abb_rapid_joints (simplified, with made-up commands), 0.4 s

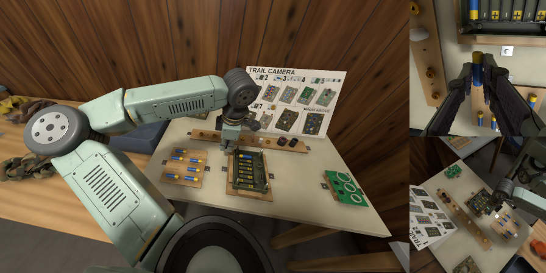R joints -67 107 67 131 70 92 23, 582 -20 97, 15 1 -99, -99 2 -15, 13. Torso joints 617. Base. Camera 236 12 489, 69 10 -71, 15 -99 0
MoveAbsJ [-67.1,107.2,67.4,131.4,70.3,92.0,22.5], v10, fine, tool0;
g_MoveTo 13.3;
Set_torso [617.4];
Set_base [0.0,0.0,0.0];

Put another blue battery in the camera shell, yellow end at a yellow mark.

MoveAbsJ [-53.5,107.6,71.8,136.4,79.4,88.0,5.3], v300, fine, tool0;
g_MoveTo 7.6;
Set_torso [618.5];
